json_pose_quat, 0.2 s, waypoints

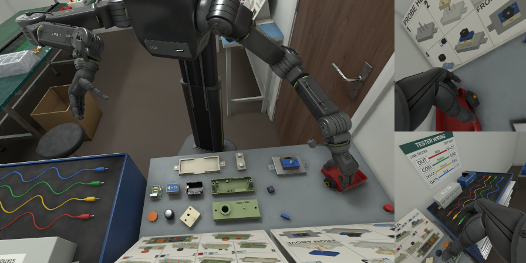R 480 -63 1190, 39 71 -58, 75 -61 -24, 81, tips 13 -10 103, 18 89 104, 3 90 105, -11 90 102, -24 88 86. L 272 676 858, 0 -1 -100, -68 -73 0, 56, tips 12 2 105, 17 -83 106, 3 -49 93, -8 -34 55, -18 -33 50. Base. Camera 745 453 1563, -55 -35 -76, -40 91 -13
{"right": {"position": [0.480, -0.063, 1.190], "rotation": [0.291, -0.824, -0.333, -0.354], "gripper": 0.081, "thumb": [0.013, -0.010, 0.103], "index": [0.018, 0.089, 0.104], "middle": [0.003, 0.090, 0.105], "ring": [-0.011, 0.090, 0.102], "little": [-0.024, 0.088, 0.086]}, "left": {"position": [0.272, 0.676, 0.858], "rotation": [0.002, 0.930, -0.366, 0.002], "gripper": 0.056, "thumb": [0.012, 0.002, 0.105], "index": [0.017, -0.083, 0.106], "middle": [0.003, -0.049, 0.093], "ring": [-0.008, -0.034, 0.055], "little": [-0.018, -0.033, 0.050]}, "base": [0.000, 0.000, 0.000]}

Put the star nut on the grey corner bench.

{"right": {"position": [0.481, -0.063, 1.190], "rotation": [0.291, -0.824, -0.333, -0.355]}, "left": {"gripper": 0.060, "thumb": [0.012, 0.008, 0.104], "index": [0.013, -0.089, 0.104], "middle": [0.005, -0.037, 0.064], "little": [-0.017, -0.033, 0.050]}}
